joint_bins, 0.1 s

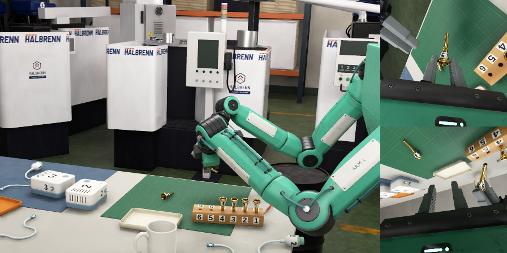R joints 28 17 -14 100 50 -83 -30, 667 -148 163, 41 58 -70, -82 58 0, 30. L joints 41 10 -37 89 60 -81 61, 635 -45 158, 11 -67 -73, -25 70 -67, 23. Torso joints 751. Base. Camera 528 1440 647, 11 -97 -24, -99 -12 3

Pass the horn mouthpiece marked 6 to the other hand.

132 128 128 119 132 129 121 69 126 132 124 135 120 132 123 1 128 128 128 128
